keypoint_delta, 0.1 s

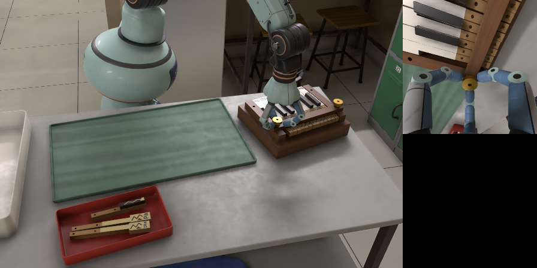R 218 729 954, 0 100 0, 23 0 -97, 31, tips 0 -24 132, 20 12 132, -21 12 132. Base. Camera 818, 1 63 78, 100 -1 0

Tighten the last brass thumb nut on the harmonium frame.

R500500500483500486518500513t500501500i500500500m500500500 B500500500
